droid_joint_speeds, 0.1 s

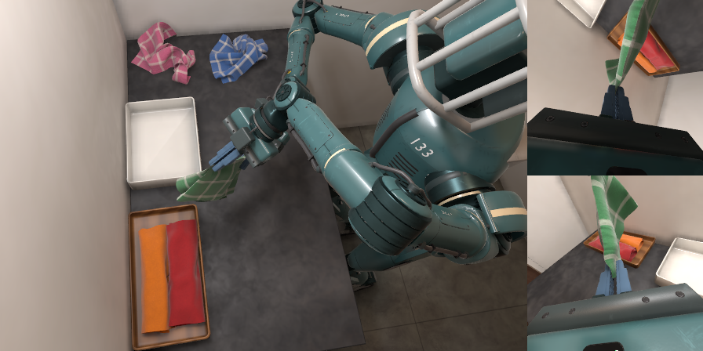R joints 46 53 -64 134 22 -44 46, 444 -58 184, 68 62 -39, 68 -74 1, 7. L joints 131 3 -116 102 -101 77 -50, 503 -4 305, 73 19 -65, -43 87 -22, 3. Torso joints 324. Camera 511 372 1063, -12 -40 -91, -99 15 6

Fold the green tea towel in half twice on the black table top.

[0.31, 0.17, -0.08, 0.11, 0.65, -0.19, -0.25, 0.96, -0.12, 0.07, 0.10, -0.17, 0.35, 0.04, -0.08, 1.00, 0.000]
